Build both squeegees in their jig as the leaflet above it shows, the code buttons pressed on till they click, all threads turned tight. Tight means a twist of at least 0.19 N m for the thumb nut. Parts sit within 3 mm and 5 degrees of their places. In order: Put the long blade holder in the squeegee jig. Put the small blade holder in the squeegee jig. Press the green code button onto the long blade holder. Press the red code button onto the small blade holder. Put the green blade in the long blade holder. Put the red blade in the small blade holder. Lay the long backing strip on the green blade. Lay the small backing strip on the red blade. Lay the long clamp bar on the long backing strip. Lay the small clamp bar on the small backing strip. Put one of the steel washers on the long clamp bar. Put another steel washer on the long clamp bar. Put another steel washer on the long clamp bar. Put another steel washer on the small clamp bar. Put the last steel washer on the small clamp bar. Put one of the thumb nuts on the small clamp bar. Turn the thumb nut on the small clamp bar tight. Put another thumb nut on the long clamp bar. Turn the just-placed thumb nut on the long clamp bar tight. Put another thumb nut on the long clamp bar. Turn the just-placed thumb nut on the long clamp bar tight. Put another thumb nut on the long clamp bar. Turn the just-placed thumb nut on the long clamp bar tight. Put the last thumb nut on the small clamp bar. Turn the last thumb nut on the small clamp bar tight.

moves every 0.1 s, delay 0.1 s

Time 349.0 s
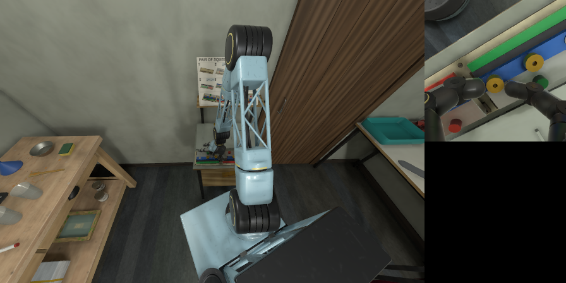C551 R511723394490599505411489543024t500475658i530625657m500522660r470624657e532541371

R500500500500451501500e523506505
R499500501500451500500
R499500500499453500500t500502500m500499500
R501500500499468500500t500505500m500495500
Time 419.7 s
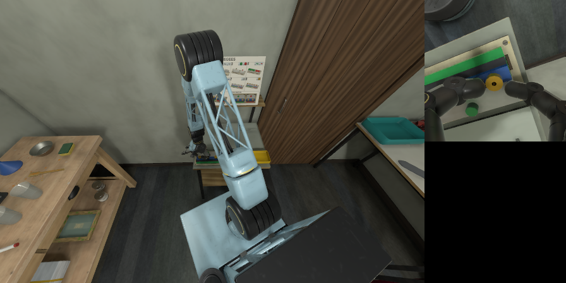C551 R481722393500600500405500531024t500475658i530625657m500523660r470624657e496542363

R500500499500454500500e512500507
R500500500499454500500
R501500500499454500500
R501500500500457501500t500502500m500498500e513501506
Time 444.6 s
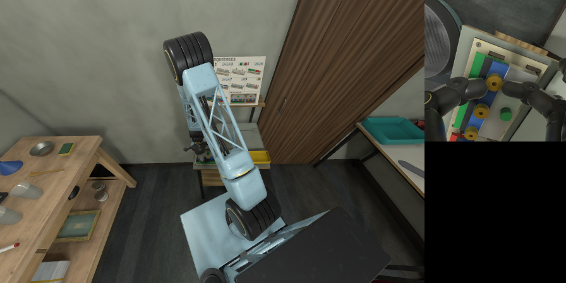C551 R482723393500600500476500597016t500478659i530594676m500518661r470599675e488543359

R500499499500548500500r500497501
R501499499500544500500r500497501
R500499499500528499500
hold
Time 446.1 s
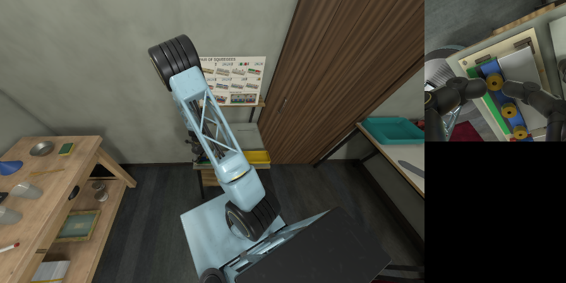C551 R482722393500600500543500590018t500478658i530594676m500519661r470595676e480544355

Ri500522488r500517490
Ri500516490m500501499r500516489
Ri500512491r500514489
R500500500501497500500i500506494r500511492
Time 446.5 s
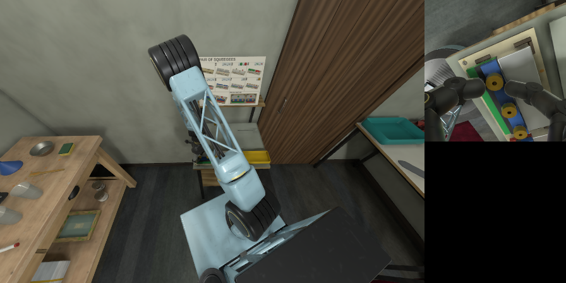C551 R482722393500600500543500590023t500475658i530614666m500522661r470611668e480544355

R499502499506480498500i500504496r500507495
R500503499511461497500i500505496
R500501499510450499500
R501499500504448500500
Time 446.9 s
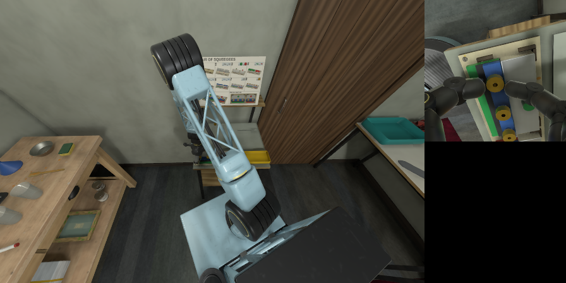C551 R482723393501600507517492598024t500475658i530616664m500522660r470624657e483543356

R501499502501448501500t500501499i500505496r500501499
R499500501500448501500i500505496
R500500501500449501500i500504496
R501500500499452501500t500502500m500499500
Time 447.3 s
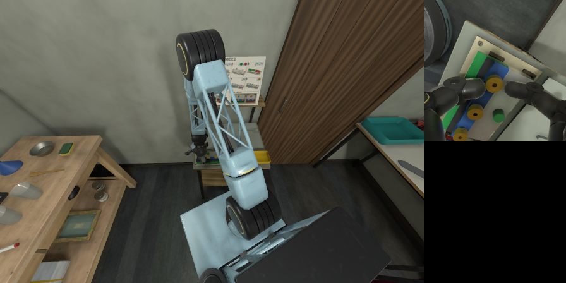C551 R482723393495599510453488588024t500475658i530621660m500522660r470623658e498542363

R500500500499470500500t500505500m500495500
R501500501500489500500
R500500500t500504500m500495500
Rt500498500m500495500
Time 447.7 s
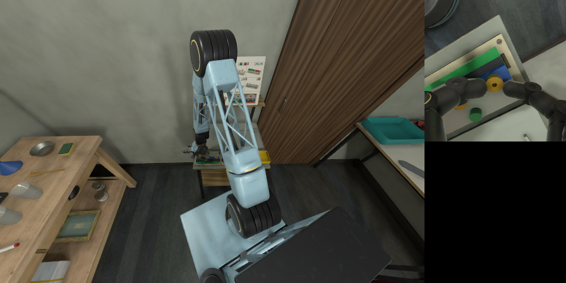C551 R481723393491599506414489550017t500478658i530621661m500519660r470623659e505542367

Rt500503497i500503498m500493496r500500499
Rt500508495i500499501m500486492r500497503
Rt500513493i500495504m500481488r500493506
R501500500500503500500i500492506r500492506
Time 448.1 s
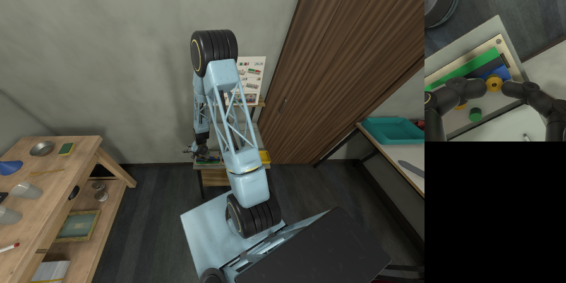C551 R481723393490599506414489550017t500477658i530622660m500518660r470620661e506542367

R500499499500519500500t500514493i500492506m500480488r500492506
R500498499500537500500i500492506r500493505
R500498499500547500500t500513493i500492505m500480488r500493505
R500498500500549500500t500512494i500492505m500480489r500494504
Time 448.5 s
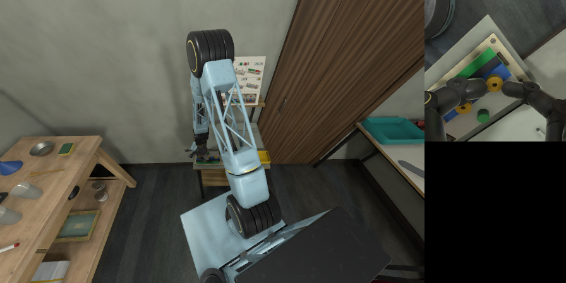C551 R481723393492599508430489571017t500478658i530613667m500518661r470612668e502542365

R500499500500549500500i500495503m500481489
R500499500500548500500t500511494i500494503m500482489r500499500
R500499499500546499500m500483489r500499500
R500499499500545499500t500510494i500495502m500483490r500498501e454506473
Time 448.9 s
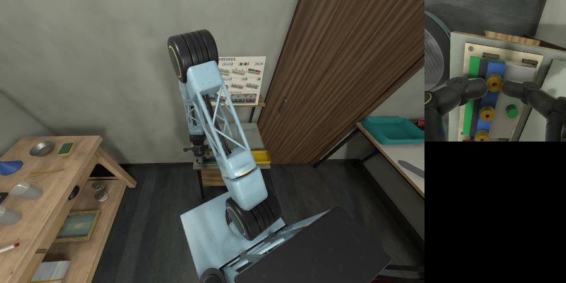C551 R482723393498599511484489598016t500478658i530605672m500518661r470606672e490542359

R499499500501543499500t500510495i500495502m500484491r500495503
R499499500501542499500i500495502r500495503
R499499500501542499500i500496502
R500499500500543499500
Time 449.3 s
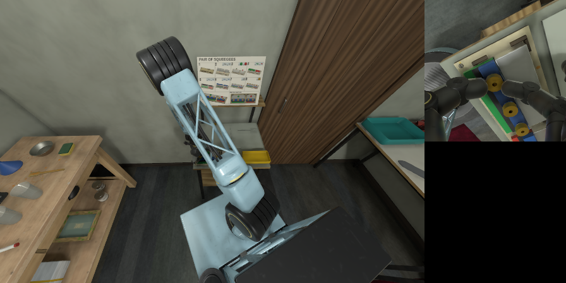C551 R482723393506599509553489584016t500478658i530597675m500518661r470602674e472545348

R499499500500537499500t500509495i500498501
R500499500500521499500
hold
hold
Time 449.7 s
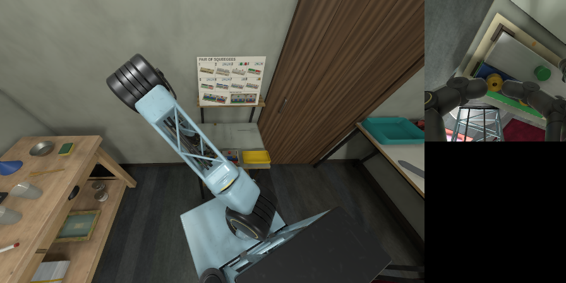C551 R482723393510599505586489550016t500478659i530595676m500518661r470600674e457551339

R500499500501499500500
hold
hold
hold
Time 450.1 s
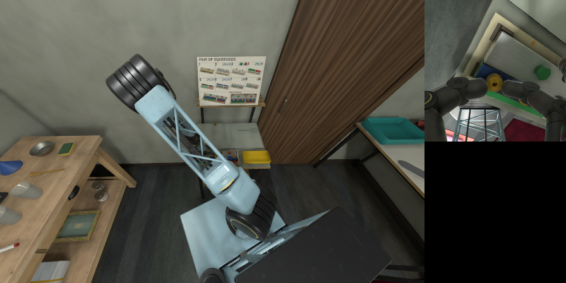C551 R482723393510599506587488549016t500478659i530595676m500518661r470600674e457551339

Rt500505497m500491495
Rt500501499m500498499
Rt500499500m500501500
hold
Rt500498500m500502500
Rt500497500i500509496m500504500r500507496
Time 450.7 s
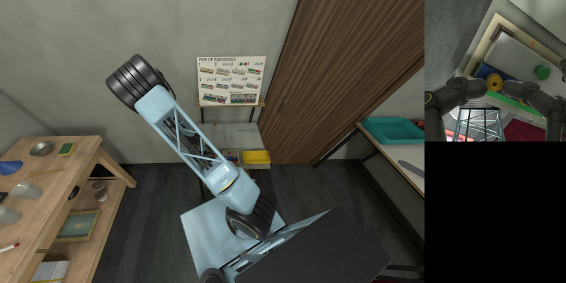C551 R482722393510599506586488549017t500478658i530595676m500519661r470600674e457551339

Rt500497500i500519490m500504499r500514491
Ri500523486r500518487
Ri500518487m500501499r500516488
Ri500510492r500511491
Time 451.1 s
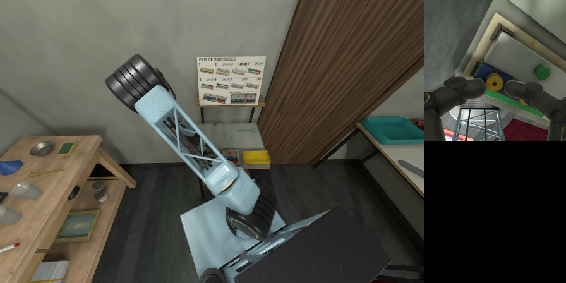C551 R482722393510599506586488549024t500475658i530611668m500522661r470612667e457551339

R501500500500493500500i500507494r500507495
R501501500500477500500i500505496
R501502500500463500500t500501500r500502498
R501501500500458501500
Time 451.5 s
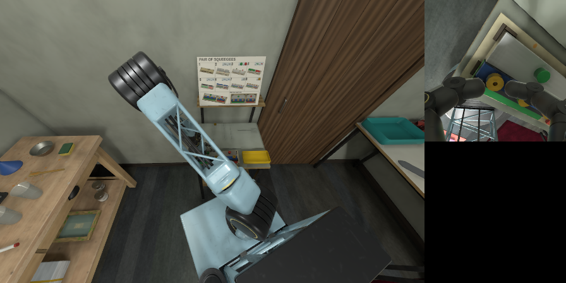C551 R482723393509599507579488560024t500475658i530623658m500523660r470624658e461549341

R500500501500458501500
R501499501500458501500
R500499500499457500500
R500499500499455500500
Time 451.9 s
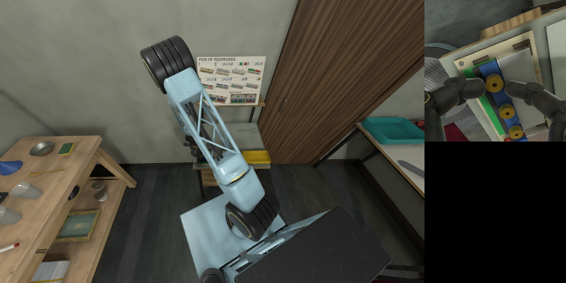C551 R482723393504599511530488595023t500476658i530625657m500523660r470624657e478543353

R500500500499453501500
R501500501500453501500
R502500501500453501500
R500500500499452501500
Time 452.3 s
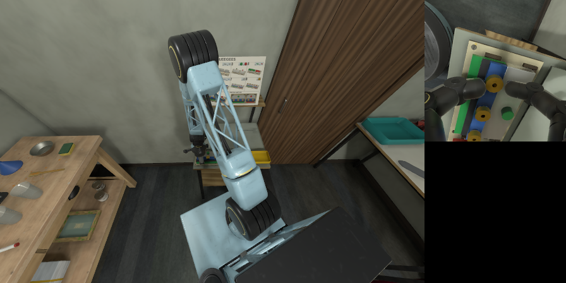C551 R482723393497599511464488593023t500476658i530625657m500523660r470624657e493542361

R500500500499452501500
R501500501499464501500t500504500m500496500
R501500500500483501500t500505500m500495500
Rm500495500
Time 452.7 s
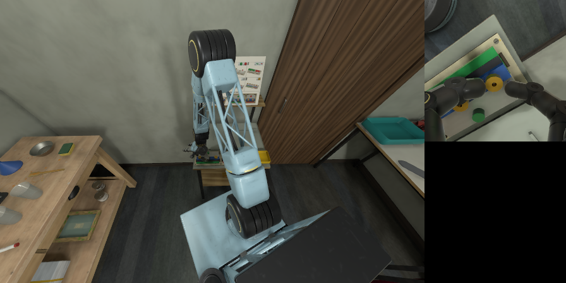C551 R481723393491599507418489556023t500476658i530625657m500522660r470624657e505542366

Rt500499500m500495500
Rt500500499m500498499r500500501
Rt500505496i500497503m500490494r500496504
Rt500511494i500493506m500484490r500493506
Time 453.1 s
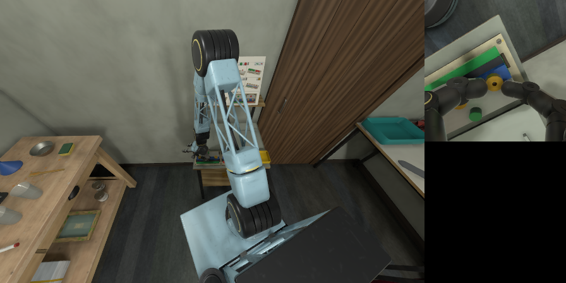C551 R481723393490599506414488550016t500478658i530625657m500518661r470625657e507542367

Rt500512493i500491508m500482489r500493506
R500499499500511500500t500513493i500492506m500481489r500492506
R500498499500529500500t500513494i500492506r500492506
R500498499500542499500t500512494i500493505m500482490r500492506
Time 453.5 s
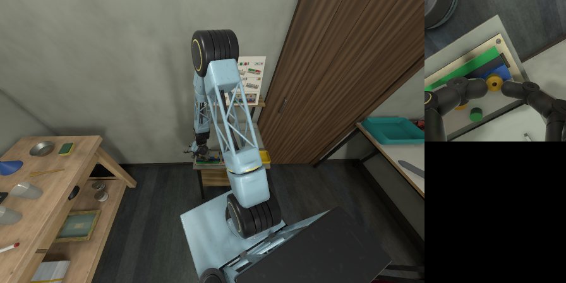C551 R481723393490599506417488555015t500478658i530616665m500518660r470617663e506542367

R500498500500546499500t500511494r500492505
R500499500500546500500t500510494m500483490r500492505
R500499500500546500500t500509495i500501499m500484491r500492505
R500499499500546500500r500492505
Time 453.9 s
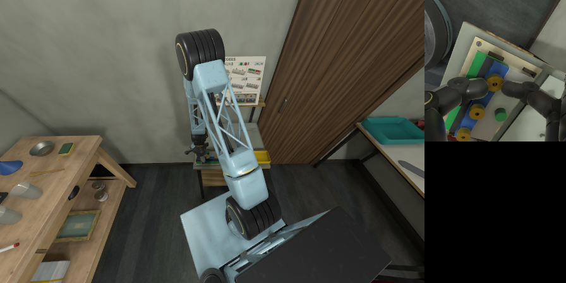C551 R482723393496599510465489593015t500479658i530606671m500518661r470607670e495541361

R499499499500545499500m500485491r500494503
R500499499501534499500t500508496m500485492r500497501
R500499500501517499500m500486492r500498500
R500499500r500497501
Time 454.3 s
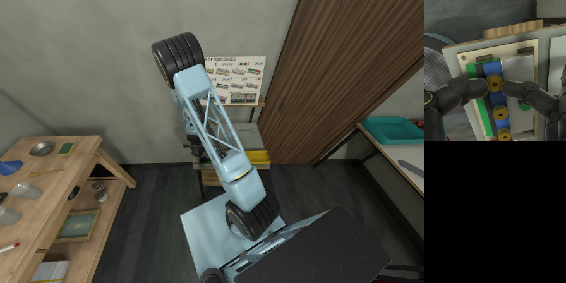C551 R482723393502599511523489597015t500479658i530603673m500518661r470599675e482543354

Rr500496502
hold
R500500500500509500500t500508496e489502493
R500500500500523500500
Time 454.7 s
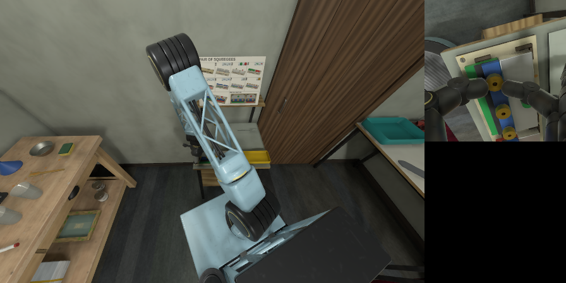C551 R482722393503599511527488596016t500479659i530603674m500518661r470596676e480543353

R500500500500533500500
R499500500500537500500
R500500499500537499500e457516473
R500500499501536499500e457519473
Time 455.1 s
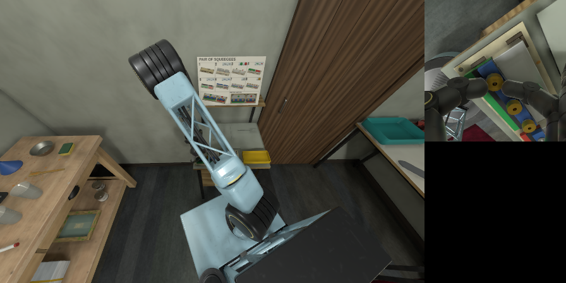C551 R482722393506599509557489582016t500479659i530603674m500518661r470595676e468546346

R499500500501527499500
R500500501501513499500t500508496m500492497
R502500502t500502500i500519486m500508506r500523486
R503500502500500500500
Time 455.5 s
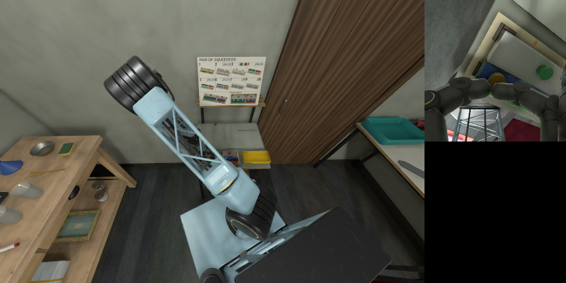C551 R482723392510599506586489549000t500482657i530603674m500504653r470595676e456552338

Rm500509505
Rt500502500r500514489
Rt500503500r500509493
R500500500500500500500i500505496
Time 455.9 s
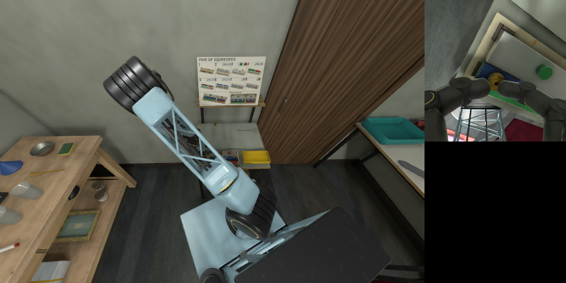C551 R481723392510599505587489549008t500482658i530618663m500514660r470619662e456552338

Rt500504499
Ri500505496
Rt500503498i500503497
Rt500503498i500502498
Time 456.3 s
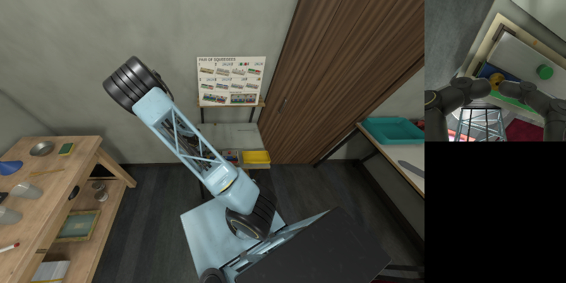C551 R481723392510599505587489548008t500483659i530623659m500514660r470625657e455552338

Rt500500498i500503498m500503500
Rt500495499i500504496m500507500
Rt500492499i500502498m500508500
Rt500492498
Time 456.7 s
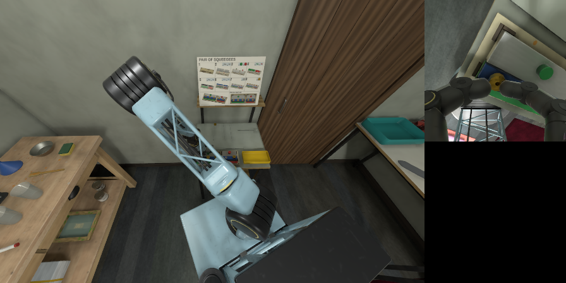C551 R481723392510599506587489548011t500482658i530624658m500517660r470625657e455552338

Rt500495500
Rt500498500
Rt500500501
hold
R501501500500491500500
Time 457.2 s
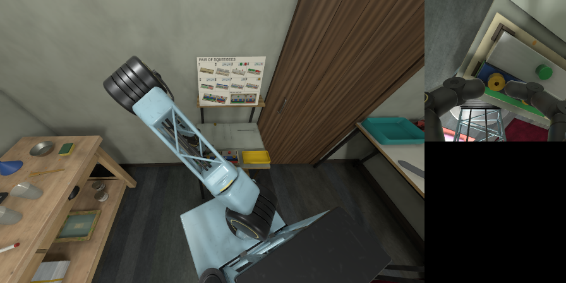C551 R481723392510599505587489549024t500475657i530625657m500523660r470625657e456552338

R502502501500475500500
R503503501500462500500
R502502501500459500500
R500500500500459500500
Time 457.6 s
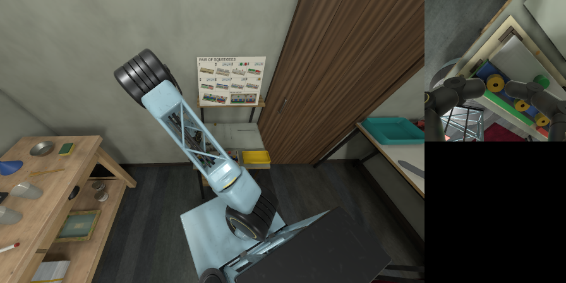C551 R482724393508599508568489572024t500475658i530625657m500523660r470625657e464548344

R500499500500459501500
R501499501500458501500
R501500501499457501500
R500500500499454501500
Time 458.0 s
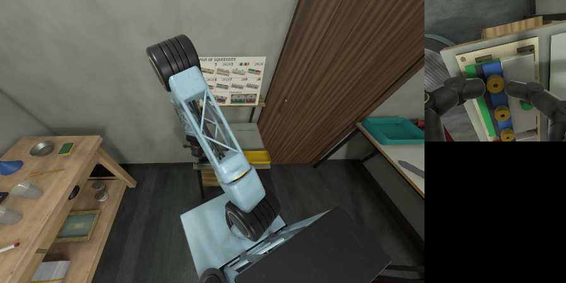C551 R482724393503599511523488597024t500475658i530625657m500523660r470625657e481543355

R500500500500453501500
R501500501500452501500
R501500500499452501500
R500500500499452501500
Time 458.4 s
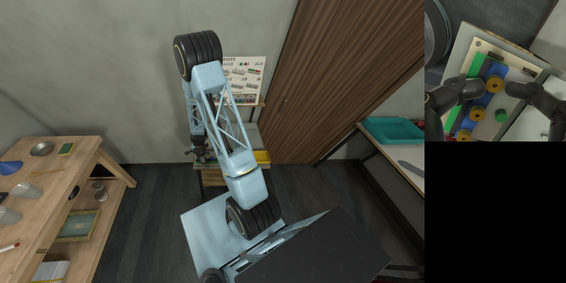C551 R481724393495599511450488586024t500475658i530625657m500523660r470625657e496542363

R501500500499463501500t500504500m500497500
R501500500500481500500t500505500m500495500
Rt500505500
Rt500499500m500495500
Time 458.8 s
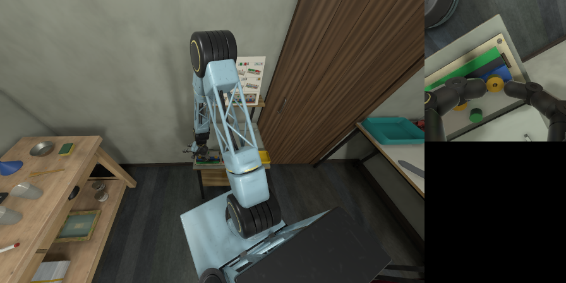C551 R481724393490599506414489550019t500477658i530625657m500520660r470625657e505543367

Rt500501498i500499501m500496498
Rt500502498i500496503m500495497r500498502
R500500500500510500500t500504498i500495504r500497503
R500499500500527500500t500503499i500494505m500495498r500496503
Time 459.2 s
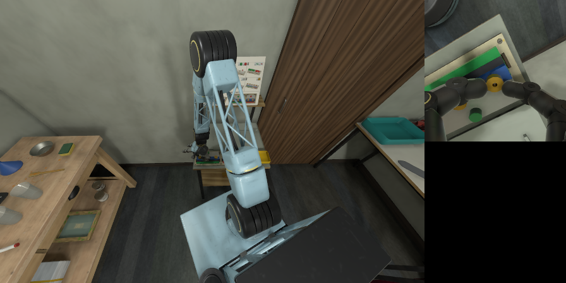C551 R482723393491599506414489550017t500478657i530623658m500519660r470624657e505542367

R500498499500541500500t500503499i500496504r500497503
R500499499500546500500t500504499i500495504m500494497r500497502
R500499499500546500500m500494497r500495504
R500500499500545500500t500505498i500499501m500492496
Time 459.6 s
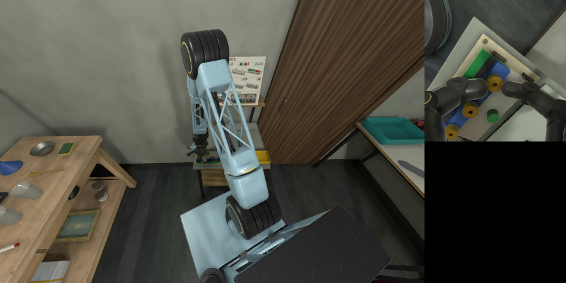C551 R482723393494599510448489585016t500478658i530618663m500518660r470620661e498542363

R499500499500545499500i500497502m500491496r500494504
R499500499500544499500t500506497m500490495r500495503
R499500500500535499500t500506497i500498501m500489495r500495503
R500500500501518500500t500507497i500497502m500489495r500496503
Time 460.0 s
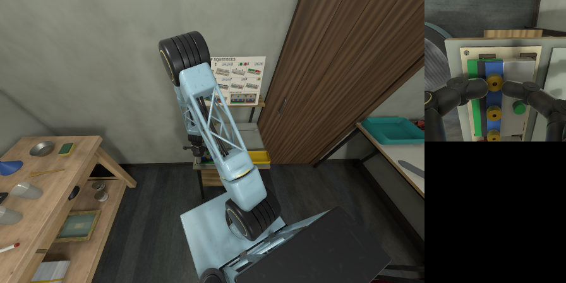C551 R482723393501599511510489599015t500479658i530613666m500518660r470613666e484542356

R500500500501505500500i500495503m500487494r500496503
Rt500508496i500494504m500487493r500495503
R500500500i500495503m500486492r500495503
R500500500500507499500t500509496i500494503m500485492r500495503
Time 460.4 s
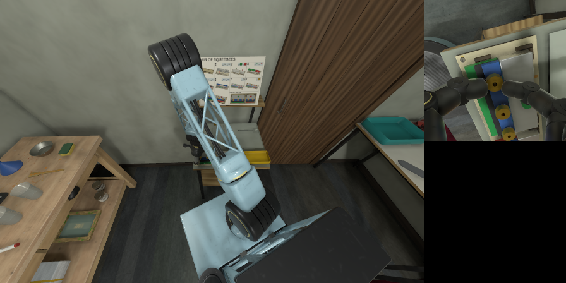C551 R482723393503599511526489596016t500479658i530609669m500518661r470608669e480543354

R501500500500523500500t500509495i500495503m500484491r500495503e469507482
R500500500500533500500t500510495i500494503r500494503e460511476
R499500500500524500500i500494503m500483490r500494503
R500500500500510499500i500494503r500494503
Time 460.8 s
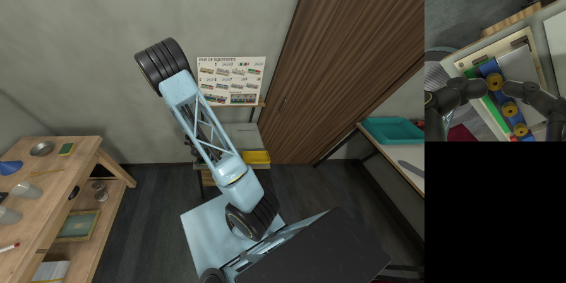C551 R482723393505599510550489586016t500479658i530603672m500519661r470602673e471545348

hold
Ri500496502r500497501
Rr500498501
hold
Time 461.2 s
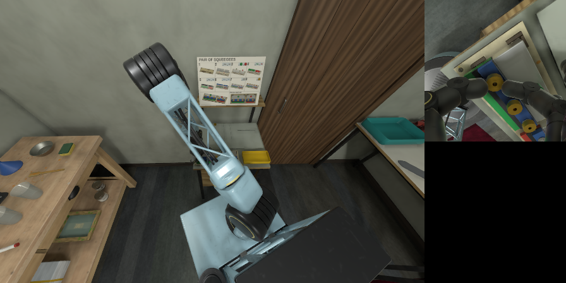C551 R482723393507599509557489581016t500479658i530597675m500519661r470597675e467547346

R501501500
R501502500r500499500
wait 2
Rt500505498m500491496
Rt500500501m500499500
Rt500499500m500501500
hold
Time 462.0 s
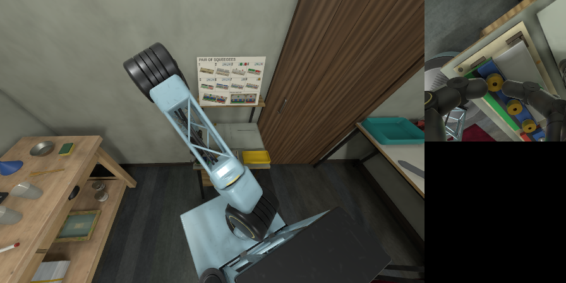C551 R482723393507599509557489581017t500478658i530595676m500518661r470594676e467547346

R501501500t500498500m500502500
Rt500498500m500502500
Rt500495500m500504500
Rt500495500
Rt500497500i500505497m500503500r500506498
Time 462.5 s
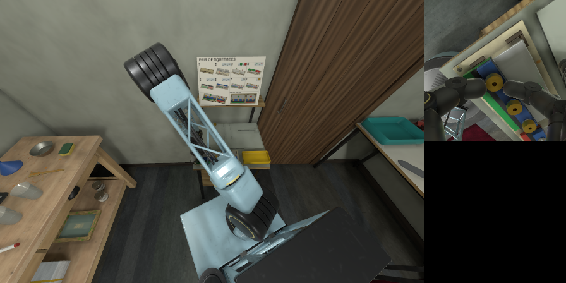C551 R482723393507599509557489581021t500476658i530595676m500521661r470594676e467547346

Rt500500499i500516491m500501499r500515492
Rt500501500i500517491r500517491
Ri500516490r500516490
Ri500514490r500515489
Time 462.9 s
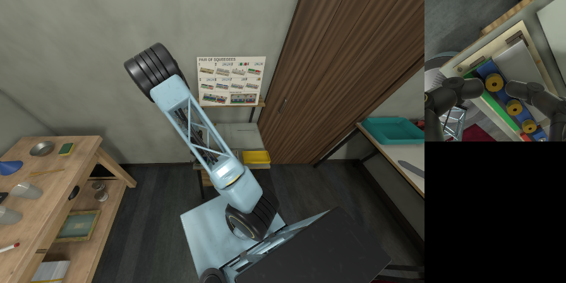C551 R482723393507599509557489581026t500474657i530608669m500523660r470607670e467547346

Rt500501500i500512491r500512491
Rr500509493
Ri500504496
hold
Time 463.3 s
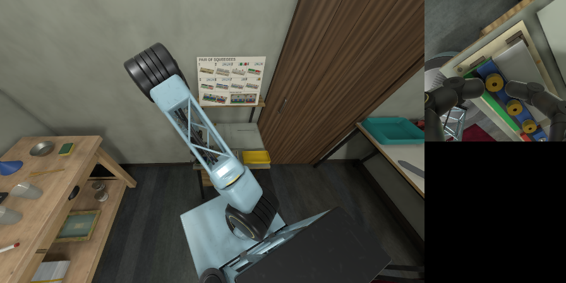C551 R482723393507599509557489581025t500474658i530623659m500523660r470623658e467547346

hold
R499500500
hold
hold
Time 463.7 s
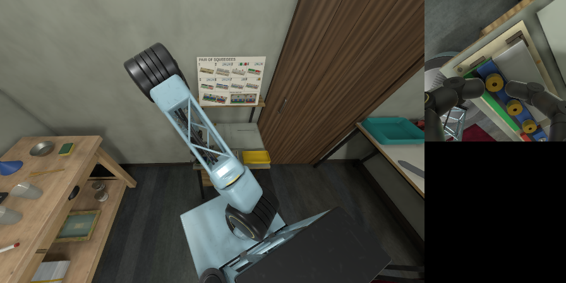C551 R482723393507599509557489581025t500474658i530624657m500523660r470625657e467547346

hold
R502491504501497500500
R503484508501493500500t500501500m500499500
R506487516502487501500t500502499i500499502m500497498r500499501
